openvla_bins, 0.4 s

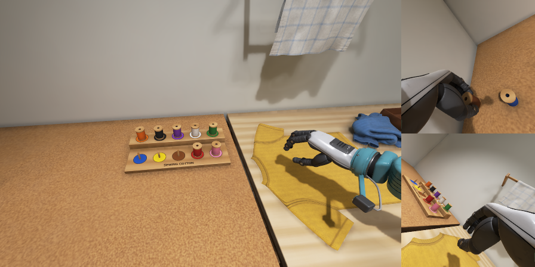R 260 56 496, -33 31 89, -46 -88 13, 24, tips 15 27 124, 21 66 125, 4 66 125. L -801 169 380, 0 76 65, 70 46 -55, 23, tips 15 -28 124, 21 -66 125, 4 -66 125. Base. Head 0 40. Camera 1259, 0 -76 -64

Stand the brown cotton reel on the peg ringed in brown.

128 128 128 128 128 128 64 128 128 128 128 128 128 128 128 128 187 104 140 128 144 142 22 128 128 128 128 128 128 128 128 128 128 128 128 128 128
